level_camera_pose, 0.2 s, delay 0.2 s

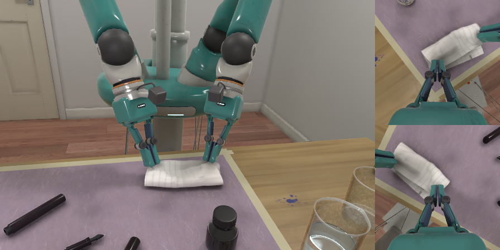R -58 321 475, 33 88 -33, -71 0 -70, 1. L 69 320 497, -20 88 -42, -90 0 43, 2. Camera 364, 3 45 89, 100 -6 0
R485580369533588467429500430001 L517580374480588458410500543002

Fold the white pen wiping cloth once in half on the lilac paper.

R486582375528588462420500441000 L519582376474588461417500556000
